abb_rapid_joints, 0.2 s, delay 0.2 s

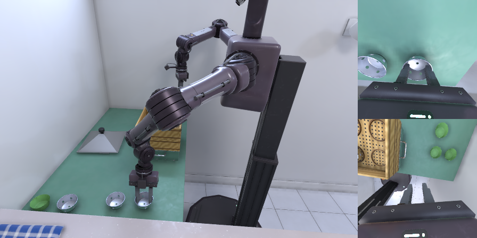R joints 121 52 -122 121 -75 12 125, 414 -224 287, 1 0 -100, 50 -87 0, 25. L joints 78 62 -124 97 -58 -20 50, 357 407 32, -7 24 -97, -97 -26 0, 40. Torso joints 846. Base. Camera 65 900 715, 26 -84 -47, -95 -32 3
T_ROB_R: MoveAbsJ [121.0,52.3,-122.1,120.6,-74.5,12.0,125.0], vmax, fine, tool0;
T_ROB_R: g_MoveTo 25.3;
T_ROB_L: MoveAbsJ [78.3,62.2,-123.6,96.8,-58.0,-19.8,50.4], vmax, fine, tool0;
T_ROB_L: g_MoveTo 39.9;
Set_torso [846.2];
Set_base [0.0,0.0,0.0];

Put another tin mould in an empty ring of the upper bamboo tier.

T_ROB_R: MoveAbsJ [120.9,52.3,-122.1,120.6,-74.5,11.9,125.0], vmax, fine, tool0;
T_ROB_L: MoveAbsJ [84.3,57.9,-120.0,103.6,-69.3,-18.0,61.6], vmax, fine, tool0;
T_ROB_L: g_MoveTo 41.6;
Set_base [0.1,0.0,0.0];
